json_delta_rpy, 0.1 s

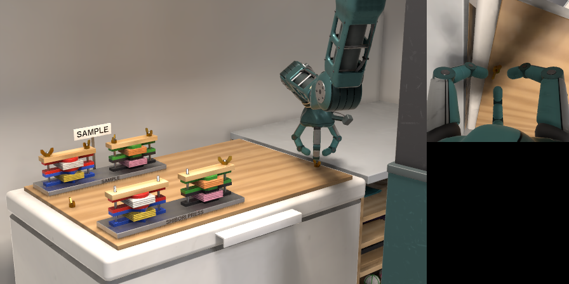R 389 -245 40, 0 0 -100, 36 93 0, 38, tips 0 -28 137, 23 14 136, -23 13 137. Base. Camera -779 1239 618, 70 -66 -27, -69 -73 -1

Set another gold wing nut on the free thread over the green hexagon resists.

{"arm": {"position": {"x": 0.5, "y": 0.4, "z": -2.5}, "grip": 0.22, "thumb": {"thumb_x": 0.0, "thumb_y": 3.8, "thumb_z": -1.0}, "index": {"index_x": -4.0, "index_y": -3.6, "index_z": -1.0}, "middle": {"middle_x": 5.1, "middle_y": -2.6, "middle_z": -2.0}}}
